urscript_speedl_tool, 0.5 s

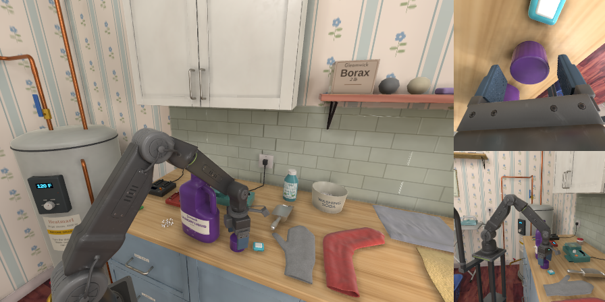R 39 506 569, 0 100 0, 32 0 -95, 80. Camera 552, 0 30 95, 100 0 0

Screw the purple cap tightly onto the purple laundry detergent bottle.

speedl(in_tool([0.000, 0.000, 0.040, 0.00, 0.00, 0.00]), a=5)
rq_move(155)
